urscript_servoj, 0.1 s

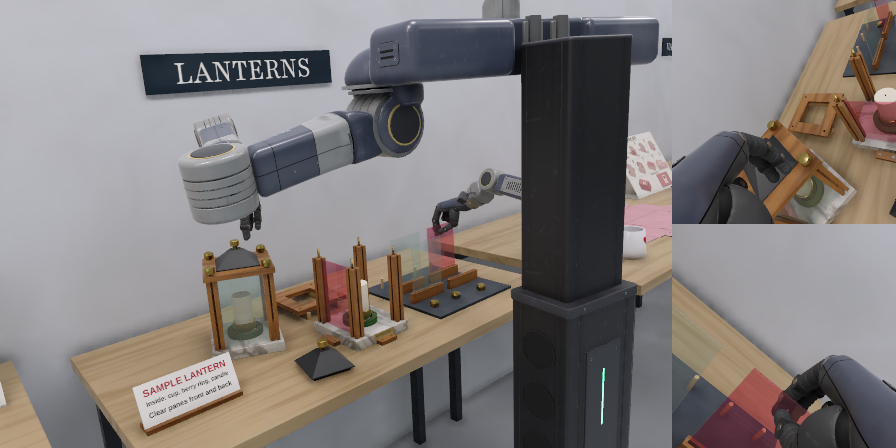R joints 65 34 -62 77 52 -44 -29, 589 -323 152, 28 7 -96, 93 23 29, 0, tips 20 53 114, 21 64 126, 4 62 126, -10 40 66, -22 39 60. L joints 94 81 -84 109 96 -63 -19, 411 340 326, 0 -1 -100, -85 52 0, 62, tips 15 -8 125, 24 -85 125, 6 -85 126, -10 -40 66, -21 -39 60. Torso joints 694. Base. Camera -669 716 591, 86 -46 -23, -49 -87 -8
servoj([1.1385, 0.5859, -1.0842, 1.3513, 0.9111, -0.7665, -0.5020]) # right
rq_move(255) # right
set_thumb([0.020, 0.053, 0.114]) # right
set_index([0.021, 0.064, 0.126]) # right
set_middle([0.004, 0.062, 0.126]) # right
set_ring([-0.010, 0.040, 0.066]) # right
set_little([-0.022, 0.039, 0.060]) # right
servoj([1.6462, 1.4181, -1.4659, 1.9057, 1.6704, -1.1035, -0.3374]) # left
rq_move(90) # left
set_thumb([0.015, -0.008, 0.125]) # left
set_index([0.024, -0.085, 0.125]) # left
set_middle([0.006, -0.085, 0.126]) # left
set_ring([-0.010, -0.040, 0.066]) # left
set_little([-0.021, -0.039, 0.060]) # left
set_torso([0.694])
set_base([0.000, 0.000, 0.0000])

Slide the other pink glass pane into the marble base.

servoj([1.1333, 0.5894, -1.0826, 1.3491, 0.9101, -0.7642, -0.4967]) # right
set_thumb([0.021, 0.065, 0.106]) # right
set_index([0.021, 0.057, 0.124]) # right
set_middle([0.004, 0.056, 0.124]) # right
set_little([-0.021, 0.039, 0.059]) # right
servoj([1.6445, 1.4177, -1.4666, 1.9037, 1.6701, -1.1032, -0.3379]) # left
set_thumb([0.015, -0.007, 0.125]) # left
set_little([-0.021, -0.039, 0.059]) # left
set_base([0.000, 0.000, 0.0002])
